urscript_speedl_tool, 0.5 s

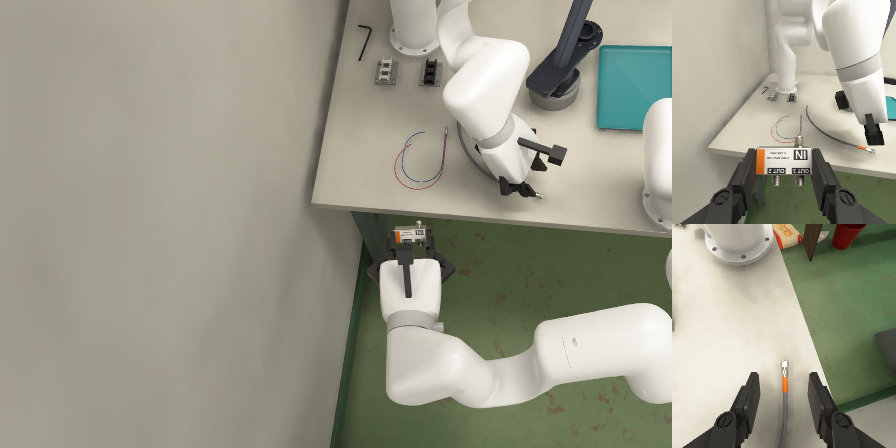R 148 1171 526, 45 87 -23, -45 0 -89, 50. L -78 1074 369, 2 27 96, 100 0 -2, 54. Camera 1247, -18 92 36, 98 19 0

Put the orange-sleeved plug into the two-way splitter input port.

speedl(in_tool([-0.023, 0.003, 0.076, 0.02, 0.00, -0.04]), a=5) # right
rq_move(186) # right
speedl(in_tool([0.000, -0.001, 0.000, 0.00, 0.00, 0.00]), a=5) # left
rq_move(127) # left
